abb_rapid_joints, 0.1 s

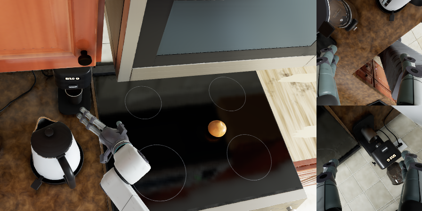R joints 82 13 -96 82 58 -22 -23, 671 190 196, 43 75 -50, -51 66 56, 126, tips 0 -75 145, 12 74 147, -12 74 147. L joints -11 87 35 124 -80 109 -55, 321 372 302, 0 0 -100, 0 -100 0, 126, tips 0 75 145, 12 -74 147, -12 -74 147. Torso joints 343. Camera 313 -37 1130, 48 10 -87, 53 -83 20
T_ROB_R: MoveAbsJ [82.5,13.5,-96.1,82.5,58.1,-22.2,-23.4], vmax, fine, tool0;
T_ROB_R: g_MoveTo 126.1;
T_ROB_R: Set_thumb [0.0,-74.9,145.4];
T_ROB_R: Set_index [11.5,74.1,146.8];
T_ROB_R: Set_middle [-11.5,74.0,147.0];
T_ROB_L: MoveAbsJ [-11.5,87.5,35.0,124.4,-79.8,108.8,-55.0], vmax, fine, tool0;
T_ROB_L: g_MoveTo 126.1;
T_ROB_L: Set_thumb [0.0,75.2,145.4];
T_ROB_L: Set_index [11.5,-74.1,146.5];
T_ROB_L: Set_middle [-11.5,-74.1,146.5];
Set_torso [343.2];

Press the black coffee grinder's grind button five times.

T_ROB_R: MoveAbsJ [82.5,13.5,-96.1,82.5,58.2,-22.2,-23.5], vmax, fine, tool0;
T_ROB_R: g_MoveTo 125.6;
T_ROB_R: Set_thumb [0.0,-75.9,145.8];
T_ROB_R: Set_index [11.5,74.0,146.9];
T_ROB_R: Set_middle [-11.5,73.8,147.1];
